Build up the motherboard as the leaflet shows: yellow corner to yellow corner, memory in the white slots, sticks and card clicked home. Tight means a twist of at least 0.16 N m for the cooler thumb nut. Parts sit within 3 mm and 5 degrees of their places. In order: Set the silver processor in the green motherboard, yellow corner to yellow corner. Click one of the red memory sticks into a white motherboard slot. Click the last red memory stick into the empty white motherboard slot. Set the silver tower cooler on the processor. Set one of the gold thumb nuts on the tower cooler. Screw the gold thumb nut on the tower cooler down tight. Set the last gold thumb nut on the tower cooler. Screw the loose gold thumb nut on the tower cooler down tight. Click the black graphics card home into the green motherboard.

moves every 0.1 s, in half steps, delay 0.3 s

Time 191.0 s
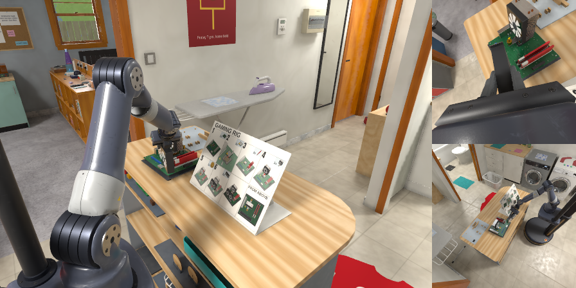C525 R439625521470571564590500543030e442531414

R443508580502474500500
R455516567502480502500
R473522542500488502500
R491524516
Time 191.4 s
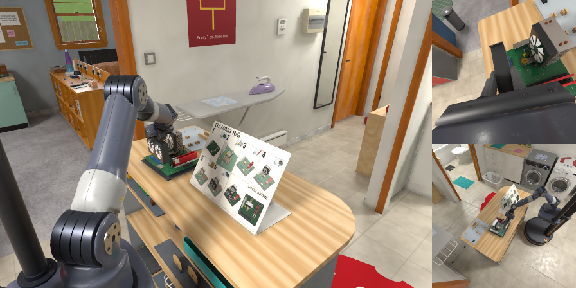C525 R425626540458571556580500560030e440544429

R500514502
R502504500502500500500
hold
hold
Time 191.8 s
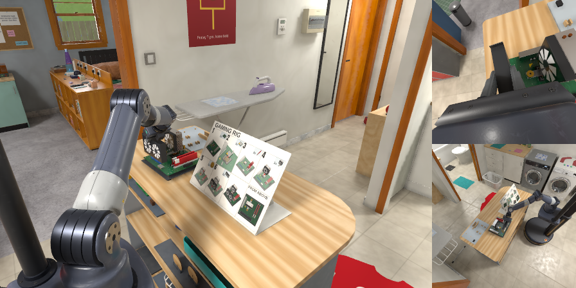C525 R420631547453571553575501566030e438555438

hold
hold
hold
R501498496
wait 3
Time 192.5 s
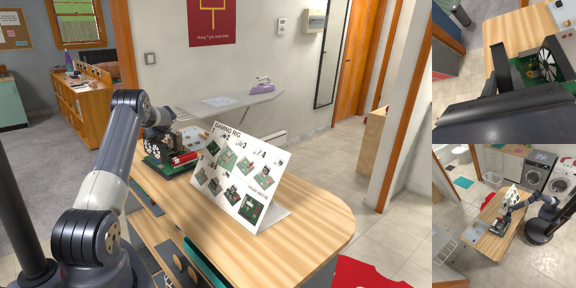C525 R420631547453570553575500566030e438556439

R497504507
R492510514498500498500
R491520518498502498500
R491522516
R496520509
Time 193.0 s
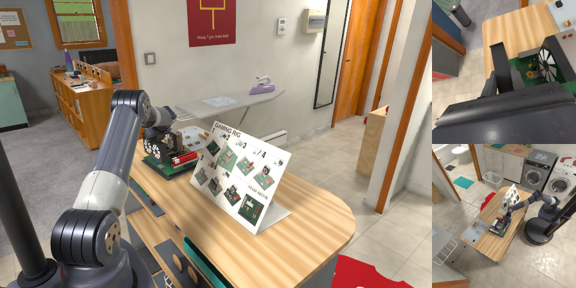C525 R420632548453571553575500566030e438556439

R500508502
R502508498
R502508498
R500508498
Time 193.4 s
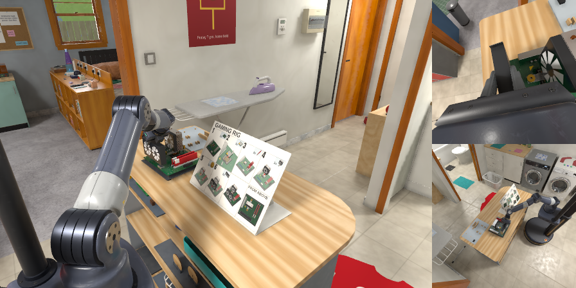C525 R418636551454571553575500566030e437561442

R502506498
R502508498
R502506498
R502504498
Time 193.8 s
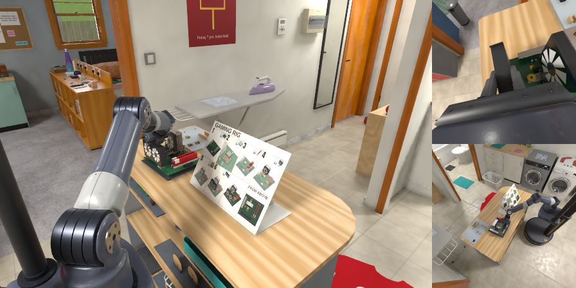C525 R418638551454571553575500566030e437562443

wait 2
R502508498
R502512498
R502516498
R500518498
R500520498
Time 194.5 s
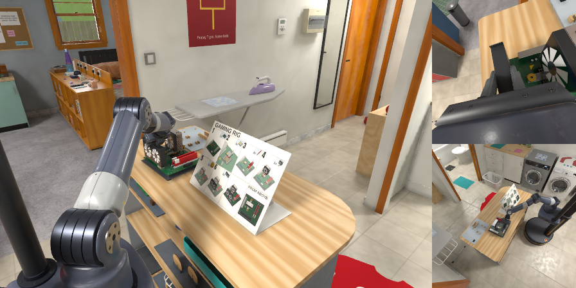C525 R418639551454571553576500566030e438562443

hold
R502512498
R502506498
R502498498
R500492498
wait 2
R502492500498500498510
hold
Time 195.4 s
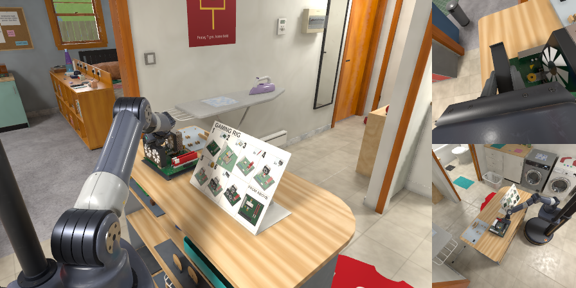C525 R418639551454571553576500566030e438562443

hold
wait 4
R499504496
R499504496500500500500
hold
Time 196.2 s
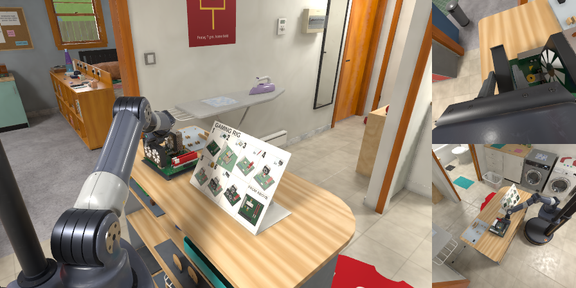C525 R418638552454571553576500565040e438562443

hold
hold
R500490498500500500515
R500476498
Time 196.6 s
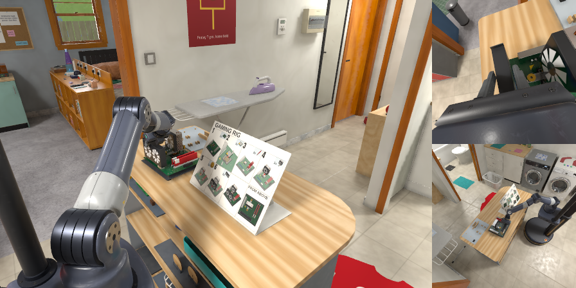C525 R418638551454571553576500565040e437562443

R500456498
R501440492
R499432474
R499434451
R500442431
